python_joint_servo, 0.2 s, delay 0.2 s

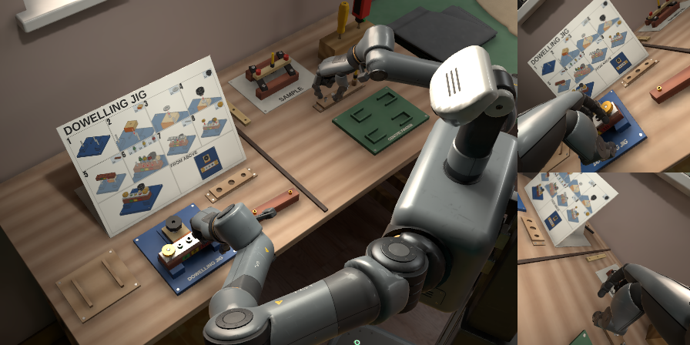R joints -26 63 21 135 55 -67 23, 441 -399 125, 0 0 -100, 100 6 0, 14, tips 17 25 123, 25 67 125, 6 44 75, -13 40 67. L joints 85 82 -111 136 30 -41 81, 488 134 85, 1 0 -100, -92 39 -1, 20, tips 17 -20 123, 26 -70 125, 6 -43 75, -13 -40 67. Torso joints 657. Base. Camera 56 770 1226, 29 -58 -76, -89 -46 1
right.servo_j([-0.458, 1.092, 0.359, 2.359, 0.960, -1.171, 0.400])
right.gripper.move(0.014)
right.move_thumb(0.017, 0.025, 0.123)
right.move_index(0.025, 0.067, 0.125)
right.move_middle(0.006, 0.044, 0.075)
right.move_ring(-0.013, 0.040, 0.067)
left.servo_j([1.488, 1.424, -1.938, 2.381, 0.522, -0.724, 1.406])
left.gripper.move(0.020)
left.move_thumb(0.017, -0.020, 0.123)
left.move_index(0.026, -0.070, 0.125)
left.move_middle(0.006, -0.043, 0.075)
left.move_ring(-0.013, -0.040, 0.067)
torso.move(0.657)
base.move(0.000, 0.000, 0.000)

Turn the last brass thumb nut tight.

right.servo_j([-0.461, 1.090, 0.362, 2.363, 0.959, -1.172, 0.400])
right.move_index(0.026, 0.067, 0.125)
right.move_middle(0.006, 0.044, 0.074)
right.move_ring(-0.013, 0.040, 0.066)
left.servo_j([1.515, 1.326, -1.901, 2.276, 0.620, -0.716, 1.374])
left.gripper.move(0.021)
left.move_index(0.026, -0.072, 0.125)
left.move_middle(0.006, -0.043, 0.074)
